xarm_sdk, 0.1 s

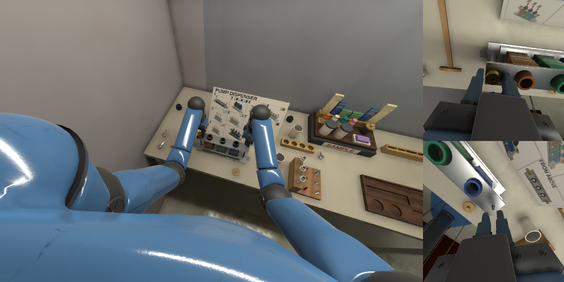R 563 -31 974, 0 0 -100, 86 -51 0, 14. L 563 241 937, 0 0 -100, -7 -100 0, 37. Base. Head 18 58. Camera 96 21 1688, 50 16 -85, 31 -95 0
right.set_servo_cartesian([562.8, -30.6, 973.8, 179.9, -0.1, 59.4])
right.set_gripper_position(129)
left.set_servo_cartesian([562.7, 241.3, 936.6, 179.9, 0.1, -3.8])
left.set_gripper_position(332)
base.move(0.0, 0.0, 0.0)
head.move(17.9, 58.3)

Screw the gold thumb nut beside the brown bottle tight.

left.set_servo_cartesian([563.2, 241.4, 937.2, 179.9, 0.1, 24.7])
base.move(-0.1, 0.1, 0.0)
